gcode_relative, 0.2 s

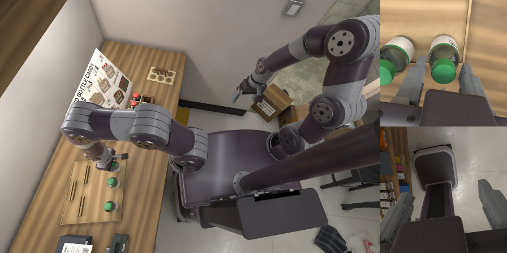R 325 -126 334, 0 0 -100, 0 -100 0, 94. L 135 522 102, 0 0 -100, 97 -25 0, 47. Base. Camera -103 275 1019, 40 -16 -90, -13 -98 12

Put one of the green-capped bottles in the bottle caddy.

T2 G91 G1 X-0.5 Y-0.2 Z-0.2 A0.0 B0.0 C0.0 S0.0
